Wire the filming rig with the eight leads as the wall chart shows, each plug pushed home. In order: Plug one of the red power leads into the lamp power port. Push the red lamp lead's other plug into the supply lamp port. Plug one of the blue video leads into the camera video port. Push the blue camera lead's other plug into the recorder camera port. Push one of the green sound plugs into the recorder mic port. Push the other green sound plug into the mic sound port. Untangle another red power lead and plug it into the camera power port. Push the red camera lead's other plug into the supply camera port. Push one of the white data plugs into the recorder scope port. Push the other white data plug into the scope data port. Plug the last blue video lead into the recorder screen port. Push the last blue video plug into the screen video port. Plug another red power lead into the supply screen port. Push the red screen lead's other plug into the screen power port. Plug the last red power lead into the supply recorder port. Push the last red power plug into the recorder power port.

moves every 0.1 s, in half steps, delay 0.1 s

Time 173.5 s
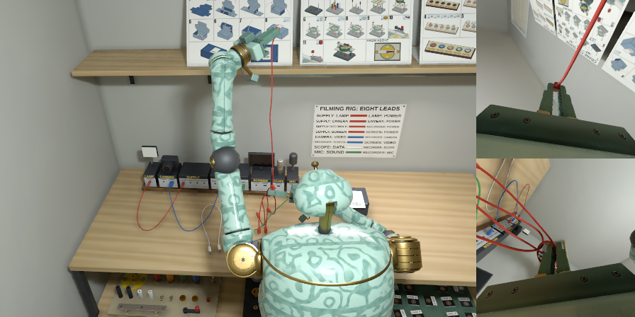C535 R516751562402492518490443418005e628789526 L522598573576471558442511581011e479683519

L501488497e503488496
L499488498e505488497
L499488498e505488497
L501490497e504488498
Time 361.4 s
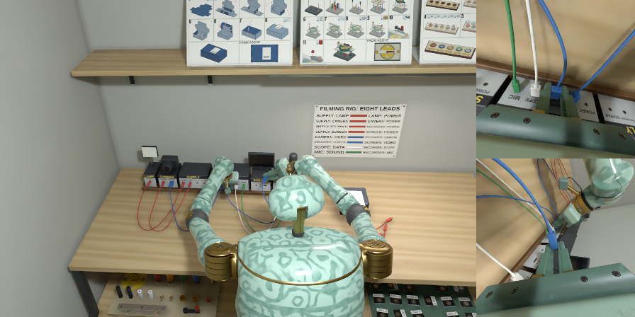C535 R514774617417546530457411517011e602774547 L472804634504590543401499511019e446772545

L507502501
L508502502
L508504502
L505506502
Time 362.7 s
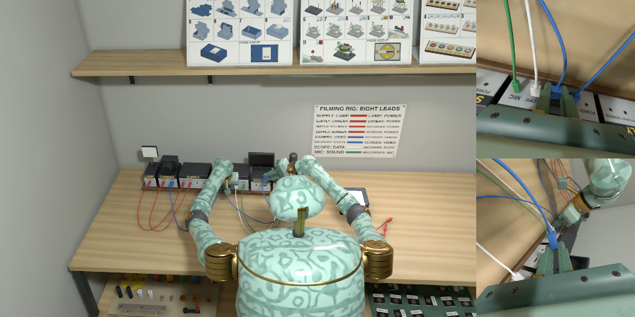C535 R515774617417546531457411517011e602774546 L472804634505589544401500512019e446772544

L491506505
L488504504
L488502504
hold
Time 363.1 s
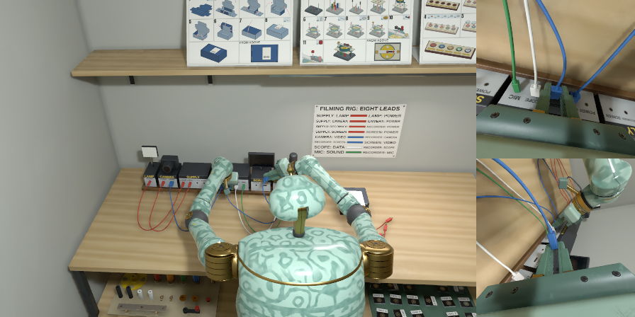C535 R515774617417546531457411517011e602774546 L472804634506590544401500513019e445772544

L490500503
L493498504500496500500
L495498503501496497500
L499498503
L499498503501498497500
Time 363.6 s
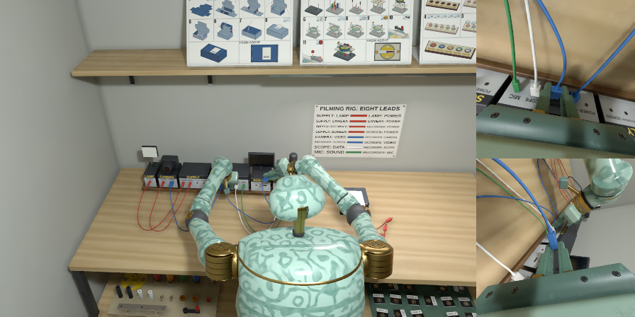C535 R515774617417546530457411517011e602774546 L472804634507590543401502512019e445772544

L501496502
L501498502
L501496502
hold
L504496503
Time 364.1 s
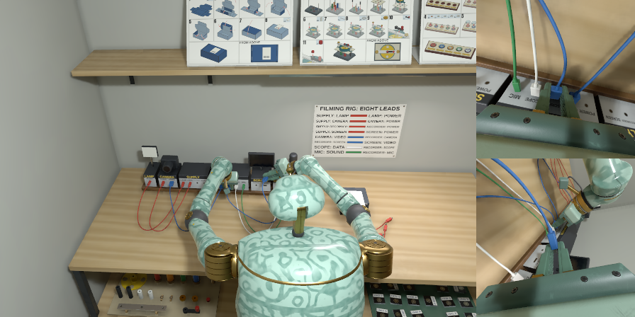C535 R514775617417546530457411517011e602774547 L472804634507590543401503511019e446772544

L506494503
L508494502
L510496502
L513496502
L514496501
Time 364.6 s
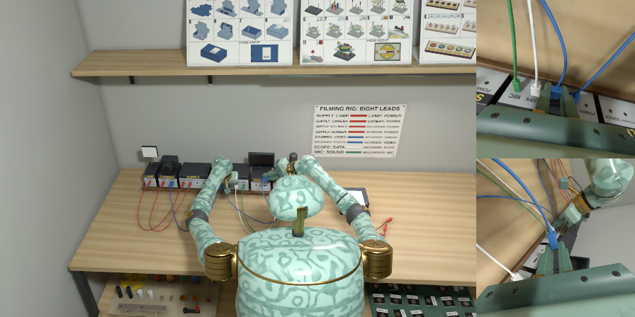C535 R514775617417546530457411517011e602774547 L472804634506590543401502511019e446772544

L516496500
L519498501
L521500500
L519500501502504499500
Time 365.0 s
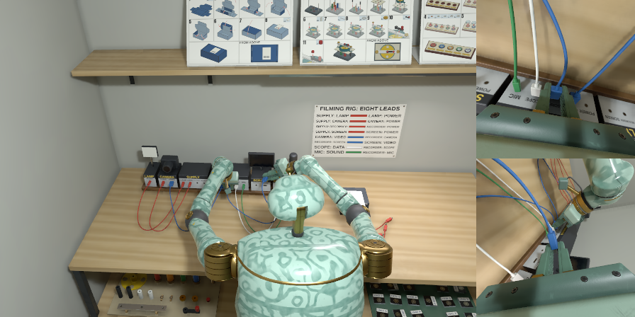C535 R514775617417546530457411517011e602774547 L472804634505590543400501509019e446772545

L514500501501504502500
L510500502501504502500
L506498503502504504500
L502498504500504504500
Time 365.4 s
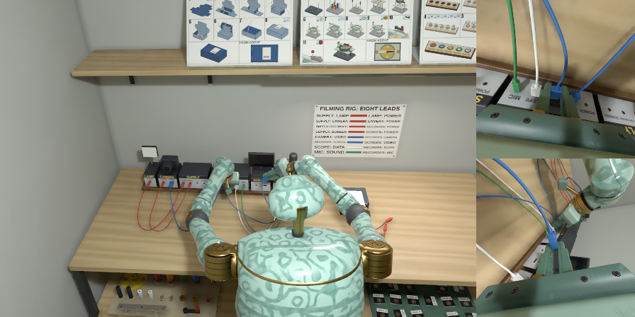C535 R514775617417546530457411517011e602774546 L472804634503590544400499509019e446772545

L499498503500504504500
L497498504502502504500
L504498503502500504500
L504498503502500504500
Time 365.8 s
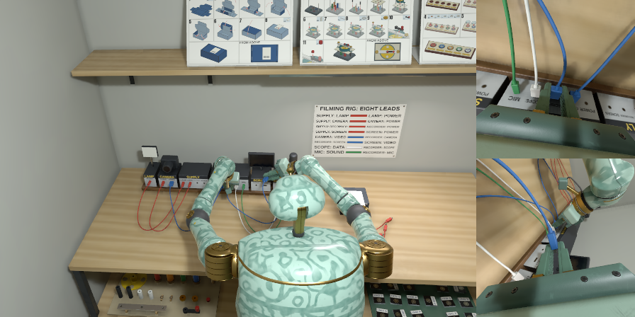C535 R515775617417546531457411517011e602774546 L472804634501590543401496511019e447772545

hold
hold
hold
L502498504
L500498504500500500500
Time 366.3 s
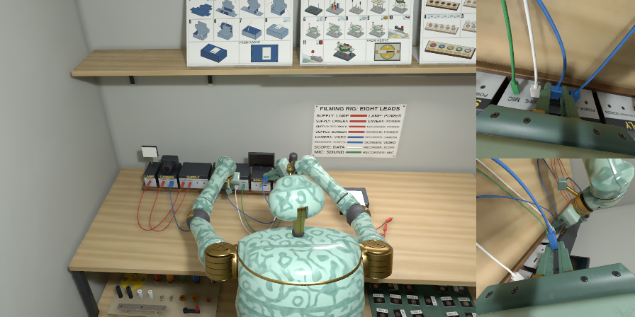C535 R515775617417546530457411517011e602774546 L472804634499590544401494511019e447772545

L501498506
hold
L501498506500500500500
hold
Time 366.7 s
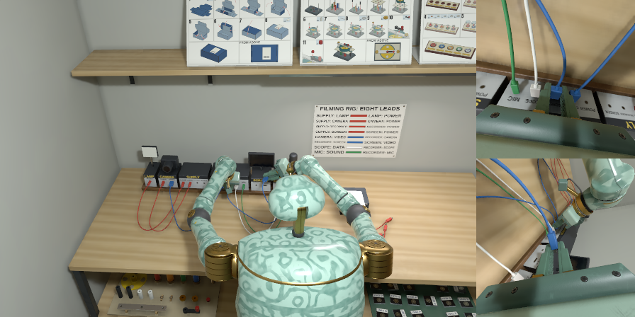C535 R515774617417546530457411517011e602774546 L472804635499590543401494511019e448771545

L502498508500500500500
L502500508500500500500
L502500508500500500500
L502500508500500500500
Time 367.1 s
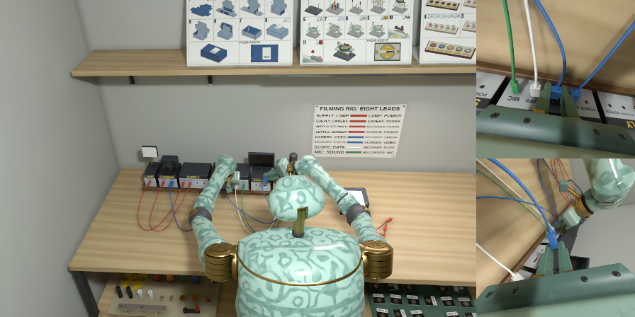C535 R515774617417546530457411516011e602774546 L472804635499591541401494511019e449770546

L502500508497500499500
hold
L501500506
L501500506500500500500
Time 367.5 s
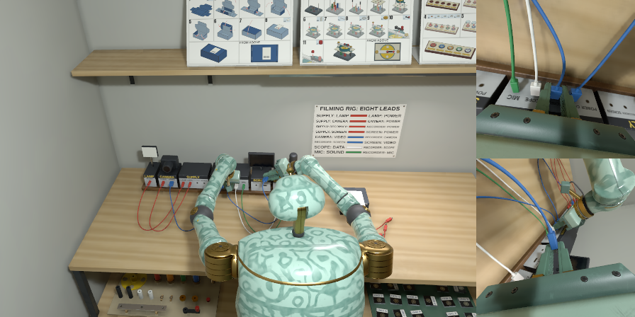C535 R515774617417546530457411517011e602774546 L472804636499592540401494511019e451769547

L502500508
L502500508500500500500
L501500511500500500500
hold
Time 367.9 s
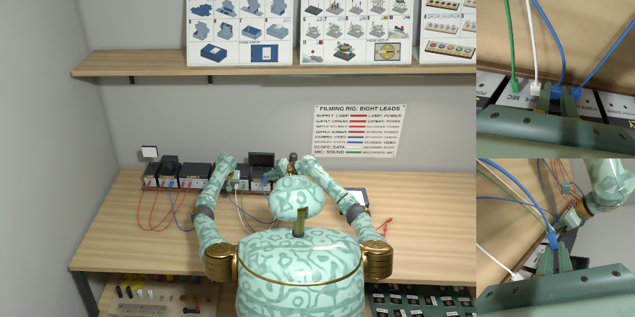C535 R515774617417546531457411516011e602774546 L472804636499592539401494511019e451769547

L502500508500500500500
hold
L501502502500500500500
hold
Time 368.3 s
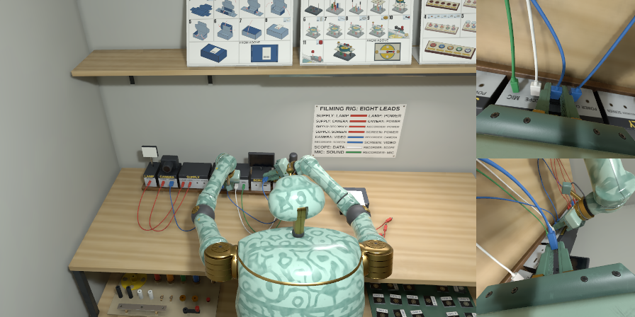C535 R515774617417546530457411516011e602774546 L472804636499593538401494511019e452768548

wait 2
L502502504
hold
L501502506
L502502508
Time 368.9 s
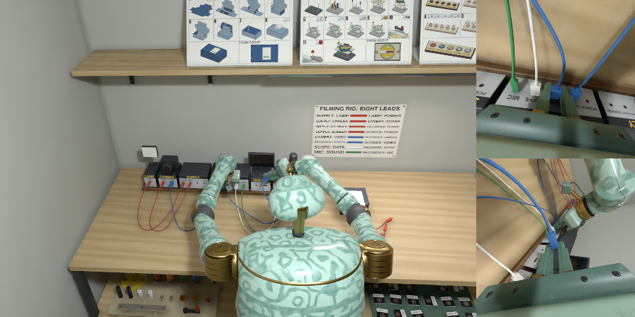C535 R515774617417546530457411517011e602774546 L472804636499592538401494511019e452768548

hold
hold
hold
L500502500
L500502496
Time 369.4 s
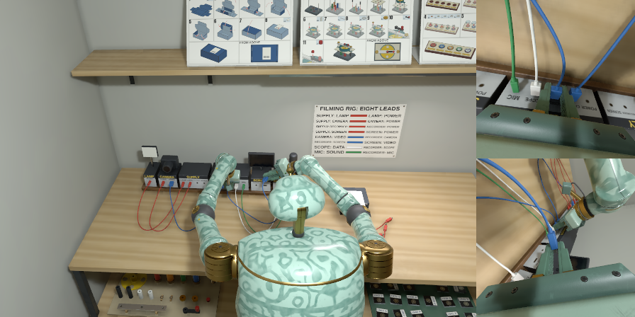C535 R515774617417546530457411516011e602774546 L472804636499593538401494512019e452768548

L501502493
hold
L502502495
hold
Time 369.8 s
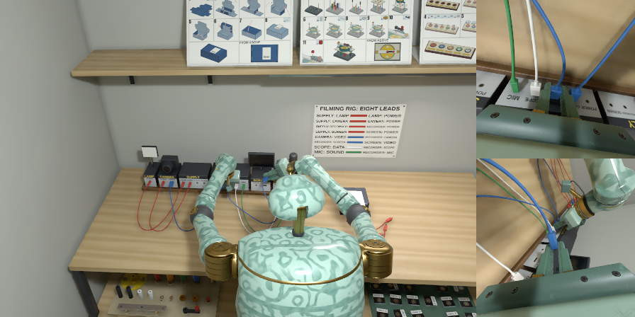C535 R515775618417546530457411517011e602774546 L472804636499592539401494511019e451769547

hold
L502502499
L502502504
L501502506
L500502504
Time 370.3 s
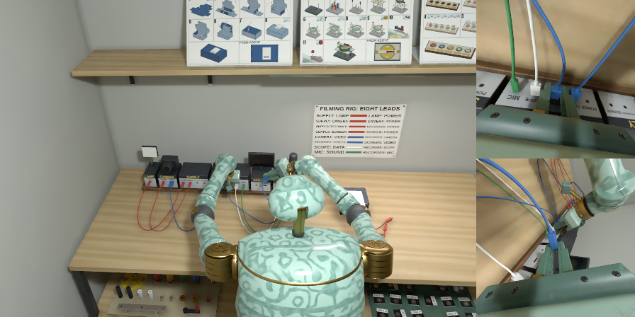C535 R515774617417546530457411516011e602774546 L472804636499592538401494511019e452768547

L499502503
L500502500
hold
hold
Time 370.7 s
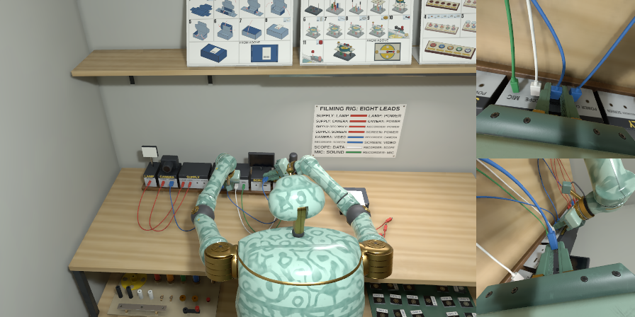C535 R515775617417546530457411517011e602774546 L472804636499592538401494511019e452768547

hold
L500500500
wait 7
L500498500500500500510
L500498500500500500504
L501496497
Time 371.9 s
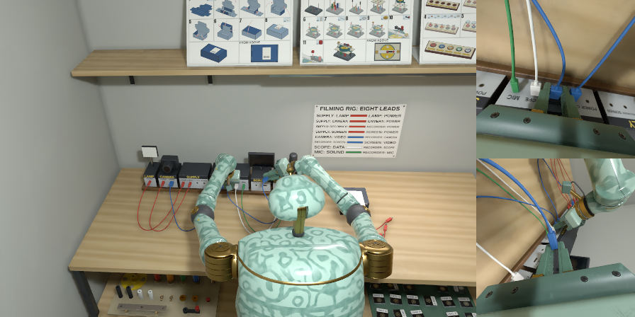C535 R515775617417546530457411517011e602774546 L472804636499592538401494512029e451768547

L499482489
L505460479499500498500
L524430464498504492500
L550410448496510484500
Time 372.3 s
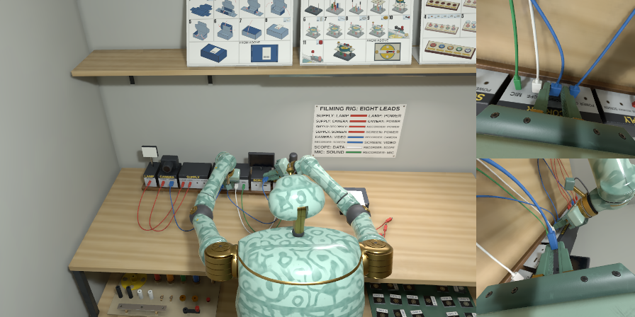C535 R515775617417546530457411517011e602774546 L472800634499592538401494511023e450768547

L582412440493516470500
L606424439488522461513
L610422434487522459500
L602416432486522462500
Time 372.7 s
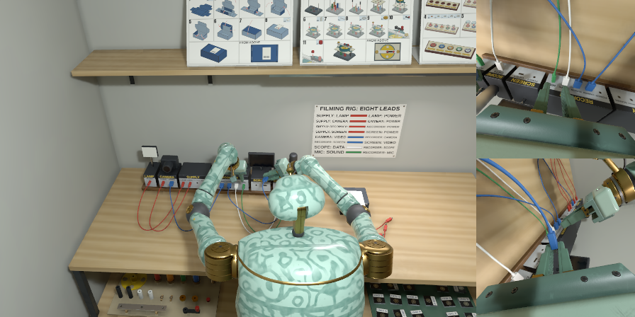C535 R515775617417546530457411517011e602774546 L488783623521592533403514521029e448765547

L593426437488520465500
L584446448488516470500
L561480470492510481500
L536504490495504491500
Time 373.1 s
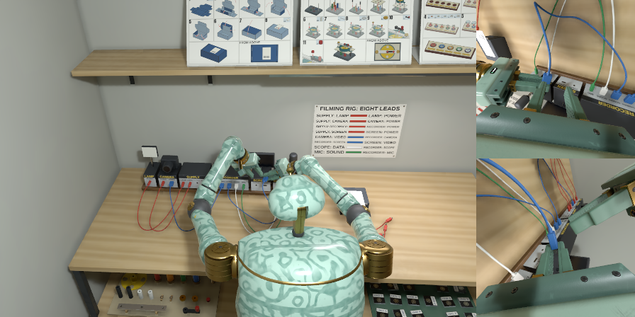C535 R515775617417546530457411517011e602774546 L508769611546586522413538532036e449761548

L517510498498502496500
hold
hold
hold
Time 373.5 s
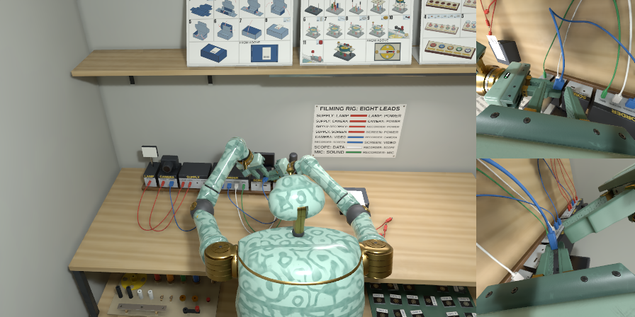C535 R515775617417546530457411517011e602774546 L512770610550585519415542533036e451762549

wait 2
L499500498
L500508500
L502518504
L508530507
L511536508
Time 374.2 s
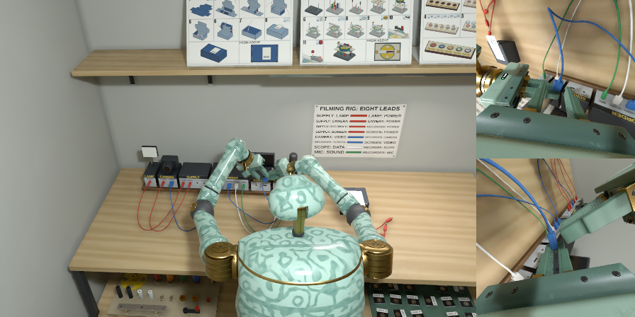C535 R515775617417546530457411517011e602774546 L512772610550584519416543532036e452764548

L512530505
L511518503
hold
hold
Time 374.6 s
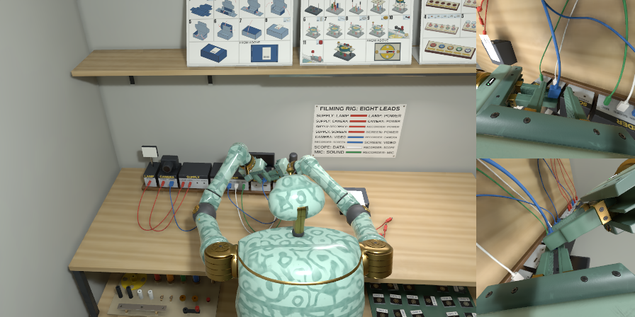C535 R515775617417546530457411517011e602774546 L515778611550585519416542533036e453767548

hold
L499498498499500498464
hold
L499500498500500500500
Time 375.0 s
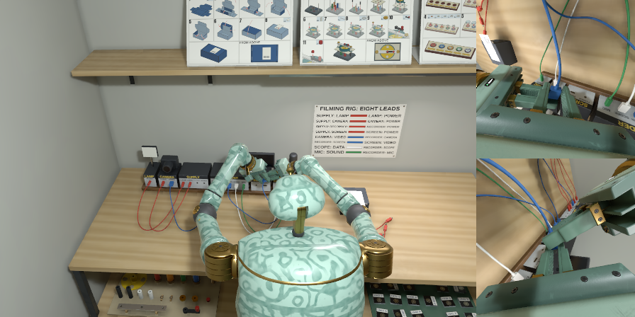C535 R515775617417546530457411517011e602774546 L515778611551584519416543533020e454767548

hold
hold
hold
R502498499500502500510
hold
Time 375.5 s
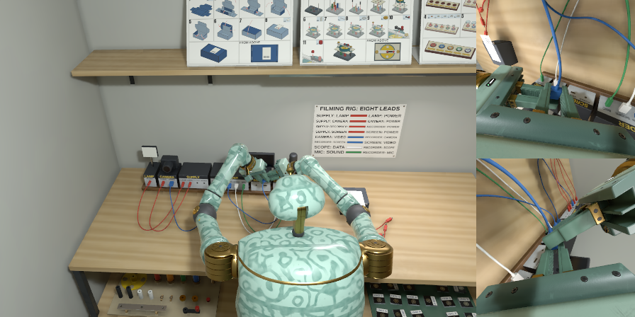C535 R514775617416546530457411516011e602774546 L515778611551584519416543533019e454768548

hold
hold
R509494495
R522486490
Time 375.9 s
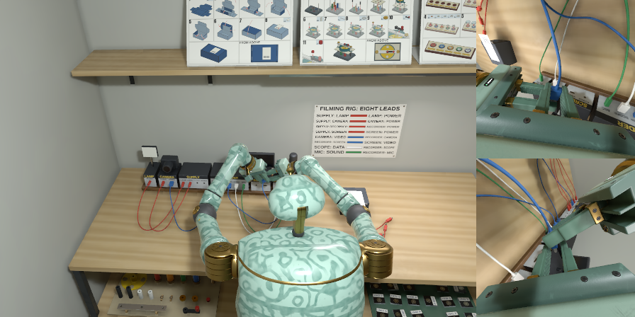C535 R515775617417546531457411517021e602774546 L515779611550584519416543532019e454768548

R549474481499498494500 L501500502502498504500
R578464472499498485500 L501508506503494510500
R582472472500498466500 L500520516506486524500
R556500481501496447500 L498532526509478538500
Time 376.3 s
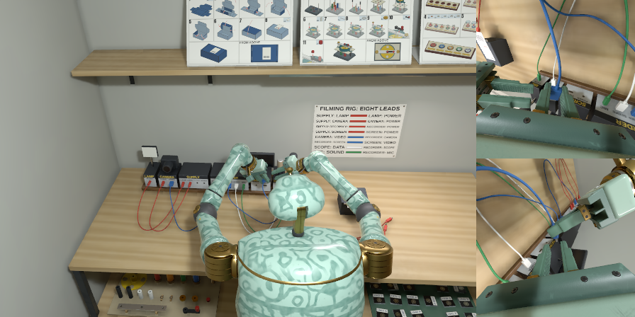C535 R527769613420552530451415517021e611772546 L515780613545587522413538530019e454767548

R533518494505492434500 L495542532514472547500
R522522499511490428500 L494546535518470550500
R521514500514490441500 L496556531514476538500
R515508499511494460500 L500576530509486520500
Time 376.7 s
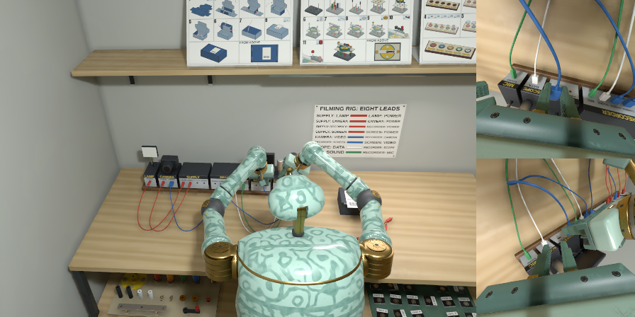C535 R533773612450581531417445509021e611758548 L514789620510593536401505514019e462764551

R509504500507496478500 L502578524
L501558515
L501530506
L501512502
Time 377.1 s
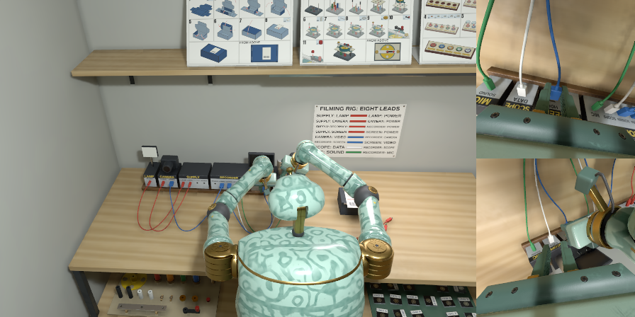C535 R535774612461586533410457504021e608753549 L514803624504593538401500510019e467769550

R499500498
hold
hold
hold
L499500503498500501500
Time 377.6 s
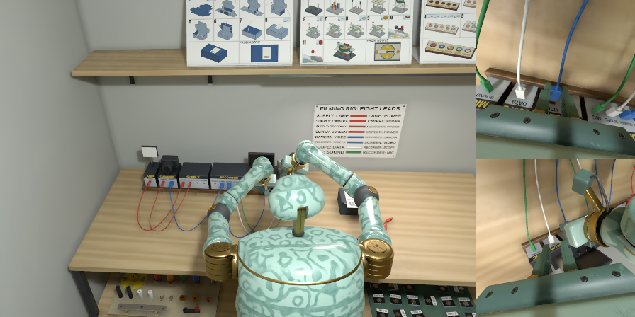C535 R535774612461586533410457505021e608753549 L514804624504592538401500511019e467770550

L499500507495500503500
L502500512
L502498517498502501500
L502498517
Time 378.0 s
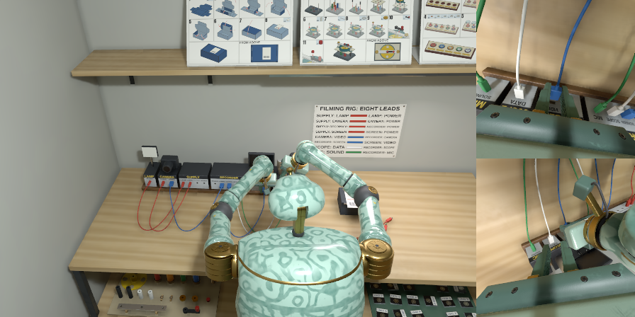C535 R535774612461586533410457505021e608753549 L514805626503594535401499511019e470768551

L501498511
L500500504
hold
hold
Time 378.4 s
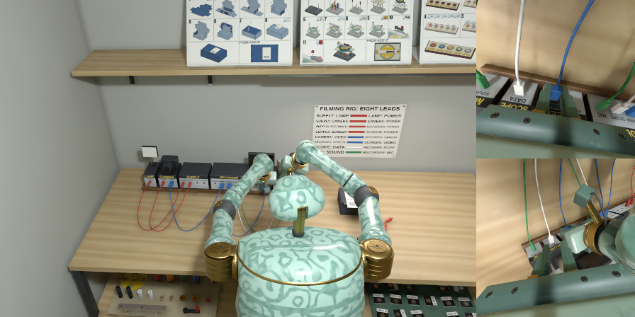C535 R535774612461586533410457505021e608753549 L514804628503594535401499511019e473767551

L499500503
L501500506
L500500509
L500500509
L500500509
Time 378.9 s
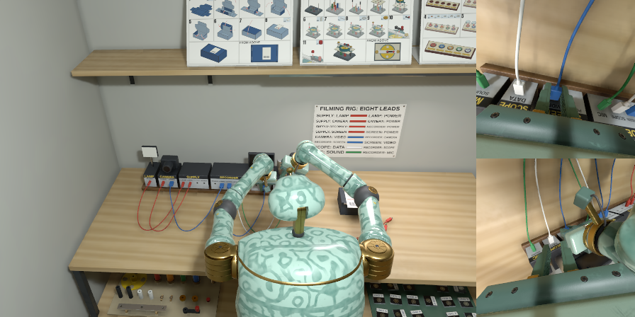C535 R535774612461586533410457504021e608753549 L514804629503594535401499512019e474766551

hold
hold
L500500509
hold
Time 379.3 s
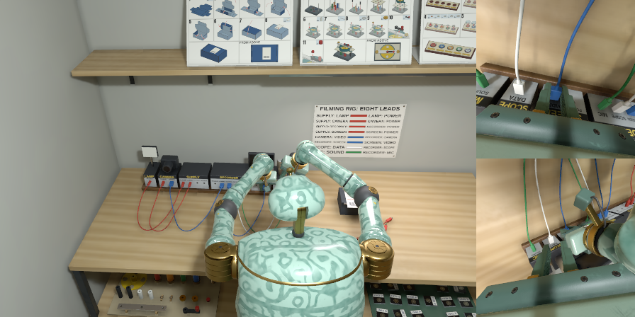C535 R535774611461586533410457504021e608753549 L514804629503594534401499511019e474766551

hold
L500500504
hold
hold
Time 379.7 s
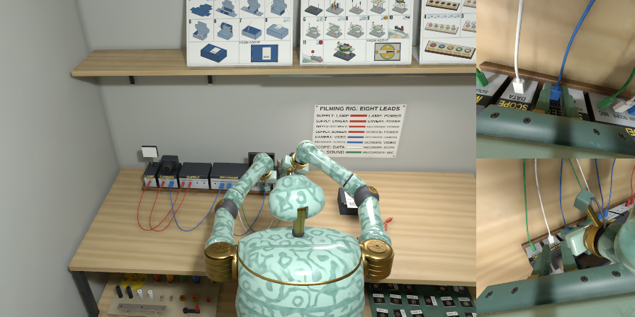C535 R535774612461586533410457505021e608753549 L514804630503594535401499511019e475765551

L500500504
L501500506
hold
hold
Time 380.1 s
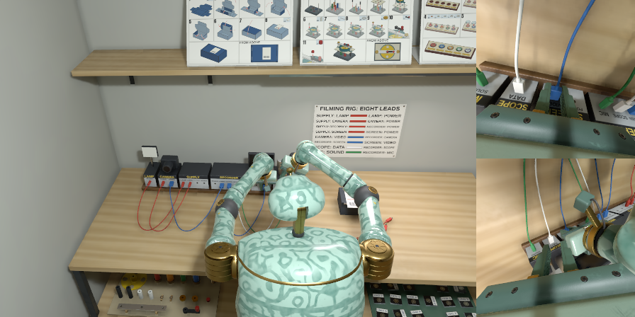C535 R535774611461586533410457504021e608753549 L514804630503594534401499511019e475765551

L499500507502500499500
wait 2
R501500502499500498500
L500500504
L499500498
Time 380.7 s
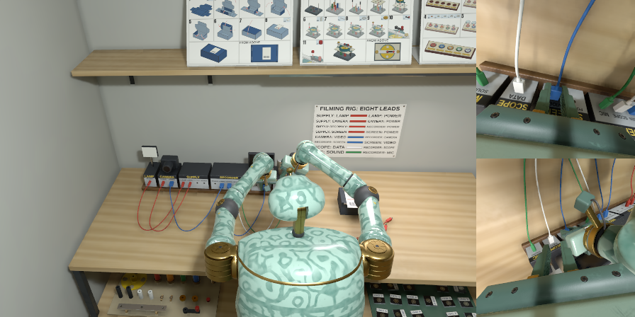C535 R535774611461586533410457505021e608753549 L514804630503594534401499511019e475765551

L500500496
L500500496
L500500496
hold
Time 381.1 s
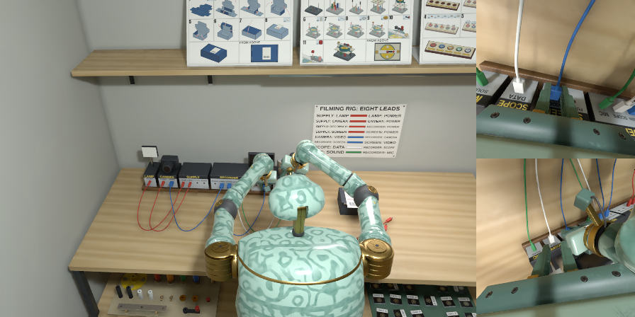C535 R535774612461586533410458505021e608753549 L514804630503593535401499511019e474766551

hold
L499500498
L500500500
hold
hold
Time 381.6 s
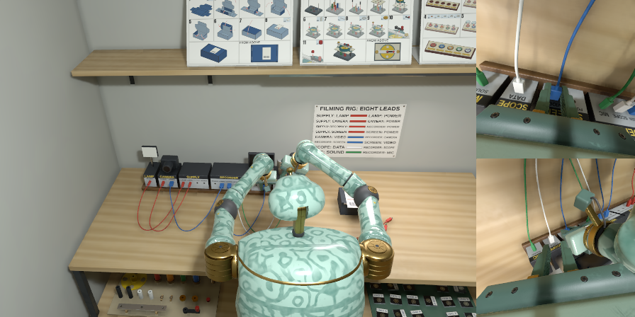C535 R535774612461586533410458505021e608753549 L514804630503594535401499511019e474766551

L500500500500500500510
L500500500500500500507
hold
hold
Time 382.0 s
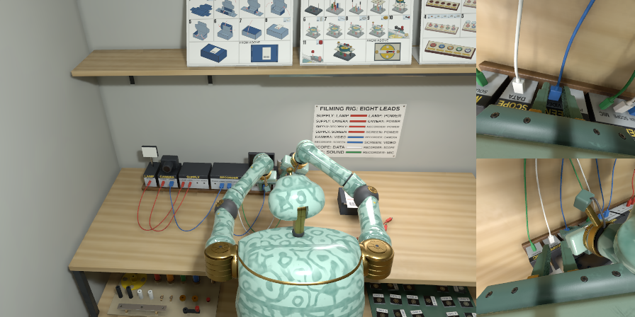C535 R535774612461586533410458505021e608753549 L514805630503594535401499511026e474766551

R503498496 L499496498
R511500487 L499486494
R526500477 L499474489
R550500457 L499454482
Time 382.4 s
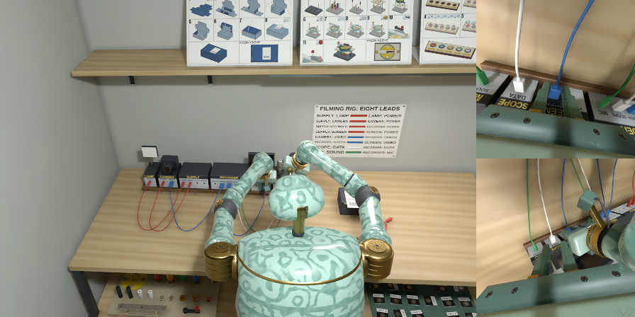C535 R536774610461586533410458505021e609753549 L514803630503594535401499511026e474765551

R571502442 L505440475502502499500
R577502436 L528432467507516496500
R569502443 L553438460513530491504
R552502456 L566450462516536487500
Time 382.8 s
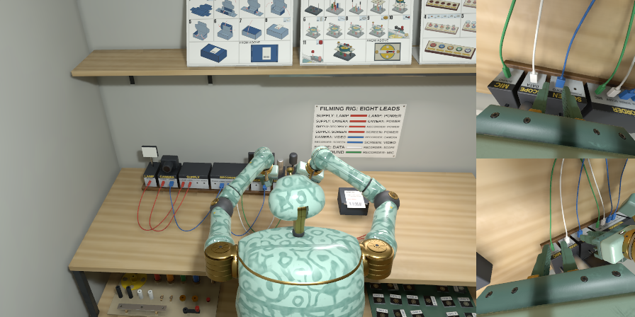C535 R551775599461586534410457505021e626756544 L518791624508592538402501519026e470764552

R535500468 L566462467514536488500
R521500480 L554474473510528490500
R512500489 L533484482508518494500
L516494491
